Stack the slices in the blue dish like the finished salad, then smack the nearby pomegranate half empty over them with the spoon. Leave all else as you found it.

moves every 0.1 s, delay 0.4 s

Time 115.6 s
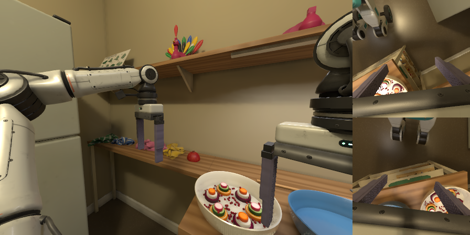C506 R549552284500600500437500578128e573498214 L474544351500600500437500578128e416498308 E551506

hold
E491505
E467519
E434538
E402557
E380570
E371575
E377571
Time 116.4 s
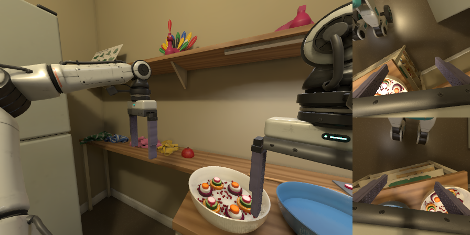C508 R545551288500600500431500573128e574497220 L464543349500600500431500573128e410497301 E547508

E399559
E432540
hold
hold
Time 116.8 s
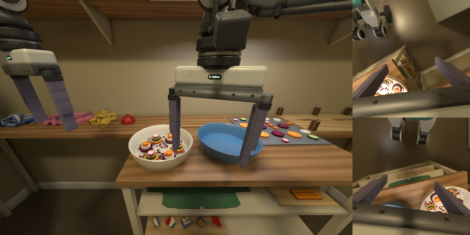C525 R509544302500600500405500530128e568490258 L409536317500600500405500530128e386490248 E517525

hold
hold
hold
hold
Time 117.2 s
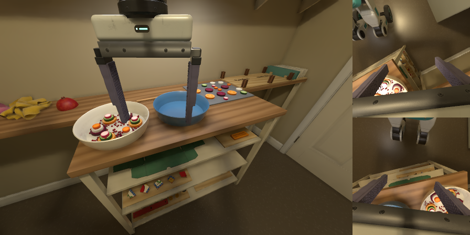C535 R487540303500600500400500501128e556487277 L387532288500600500400500501128e384486216 E501535

hold
E490500
E465502
E432503
E402505
E384506
E382506
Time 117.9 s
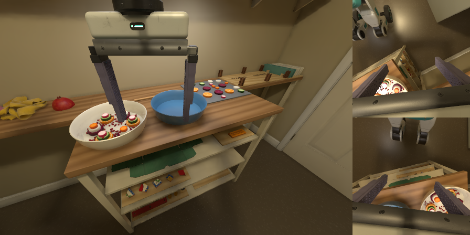C536 R486540303500600500400500499128e555486278 L386532286500600500400500499128e384486214 E500536

E399506
E430504
hold
hold
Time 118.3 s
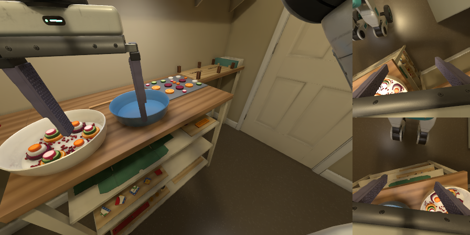C537 R460540294500600500407500464128e534486296 L373532242500600500407500463128e397485174 E479537

hold
hold
hold
hold
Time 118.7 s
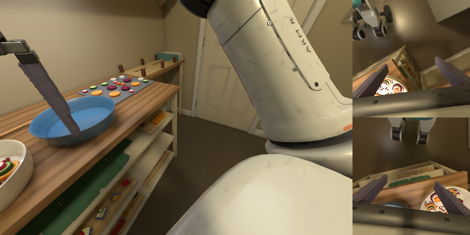C538 R439539276500600500426500433128e508486304 L376531197500600500426500433128e423485142 E458538

hold
B500500497
B500500490
B500500480
L500500501 B500500470
B500500461
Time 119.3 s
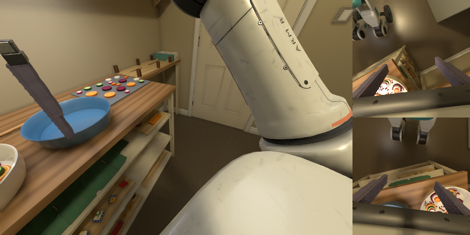C538 R438539275500600500427500432128e506486304 L376531195500600500427500432128e424485141 E457538

B500500453
R501500501 L500500501 B500500446
B500500439
B500500433
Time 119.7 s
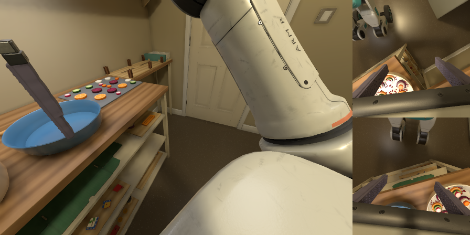C538 R438539275500600500427500432128e505486304 L376531195500600500427500432128e425485140 E457538

B500500428
B500500424
B500500422
L500500501 B500500422
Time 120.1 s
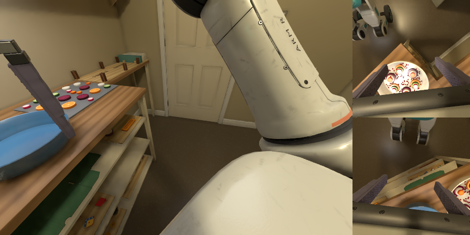C538 R439539275500600500427500432128e504486304 L376531196500600500427500432128e426485139 E457538

B500500423
B500500424
B500500426
B500500431
